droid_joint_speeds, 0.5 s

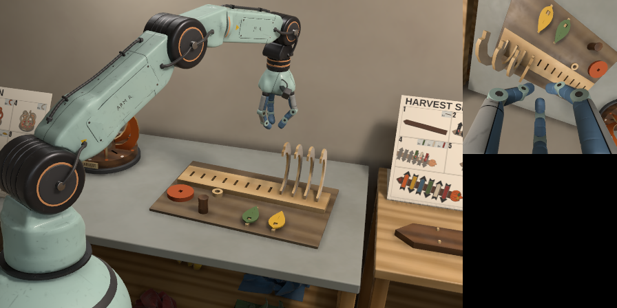R joints 29 51 46 3 78 -115, 583 -318 230, 0 0 -100, 8 100 0, 22, tips 0 -19 147, 17 10 147, -17 10 147. Torso joints 307. Base. Camera -781 -531 831, 87 21 -45, 25 -97 3

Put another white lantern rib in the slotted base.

[0.08, 0.16, -0.19, 0.01, 0.03, -0.07, 0.84, 0.000, 0.000, 0.000, 0.000, 0.000, 0.000, 0.000, 0.000, 0.000, 0.000, 0.000, 0.000, 0.000]
